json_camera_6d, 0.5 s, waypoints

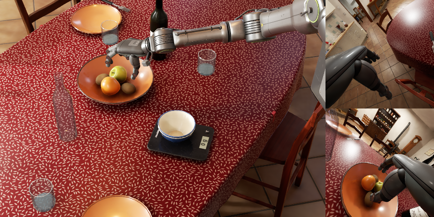R -155 -149 2047, -26 60 76, -86 -50 10, 87, tips 18 3 148, 28 108 149, 8 108 149, -12 48 78, -25 47 71. L -60 495 1236, -1 72 70, 97 -16 18, 114, tips 18 13 147, 25 -124 148, 5 -124 149, -15 -125 145, -33 -123 122. Camera 1482, 1 -72 -70
{"right": {"position": [-0.155, -0.149, 2.047], "rotation": [-0.442, 0.623, -0.645, -0.858, -0.502, 0.103], "gripper": 0.087, "thumb": [0.018, 0.003, 0.148], "index": [0.028, 0.108, 0.149], "middle": [0.008, 0.108, 0.149], "ring": [-0.012, 0.048, 0.078], "little": [-0.025, 0.047, 0.071]}, "left": {"position": [-0.060, 0.495, 1.236], "rotation": [-0.243, -0.678, 0.694, 0.970, -0.165, 0.179], "gripper": 0.114, "thumb": [0.018, 0.013, 0.147], "index": [0.025, -0.124, 0.148], "middle": [0.005, -0.124, 0.149], "ring": [-0.015, -0.125, 0.145], "little": [-0.033, -0.123, 0.122]}}

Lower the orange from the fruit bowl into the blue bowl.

{"right": {"position": [-0.185, -0.136, 2.083], "rotation": [-0.467, 0.615, -0.635, -0.837, -0.539, 0.094], "gripper": 0.087, "thumb": [0.018, 0.003, 0.148], "index": [0.028, 0.108, 0.149], "middle": [0.008, 0.108, 0.149], "ring": [-0.012, 0.047, 0.079], "little": [-0.025, 0.046, 0.071]}, "left": {"position": [-0.060, 0.495, 1.236], "rotation": [-0.243, -0.679, 0.693, 0.970, -0.164, 0.180], "gripper": 0.114, "thumb": [0.018, 0.013, 0.147], "index": [0.025, -0.124, 0.148], "middle": [0.005, -0.124, 0.149], "ring": [-0.015, -0.125, 0.145], "little": [-0.033, -0.123, 0.122]}}
